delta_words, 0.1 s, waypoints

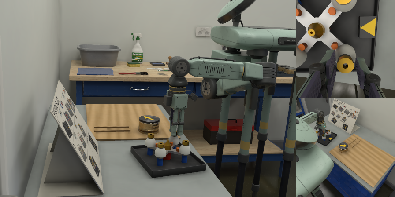R 125 460 1311, 0 100 0, -34 0 94, 31. Base. Camera 1415, 1 25 97, 100 -5 0

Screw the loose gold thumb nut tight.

R right 0 ccw 28 B500500500
